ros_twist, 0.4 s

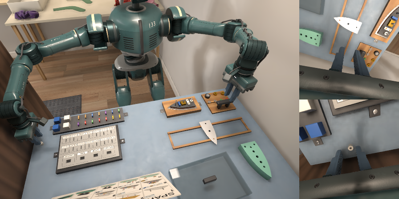R 457 -542 47, 0 0 -100, 100 0 0, 32. L 559 276 231, 1 -1 -100, -99 -14 -1, 23. Base. Camera 952 -147 743, -65 15 -74, 23 97 0

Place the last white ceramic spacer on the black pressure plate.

right_twist: {linear: {x: 0.004, y: -0.001, z: -0.067}, angular: {x: 0.00, y: 0.00, z: 0.00}}
right_gripper: {position: 0.032}
left_twist: {linear: {x: 0.000, y: 0.000, z: 0.000}, angular: {x: 0.00, y: 0.00, z: 0.00}}
left_gripper: {position: 0.023}
cmd_vel: {linear: {x: 0.000, y: 0.000}, angular: {z: 0.000}}
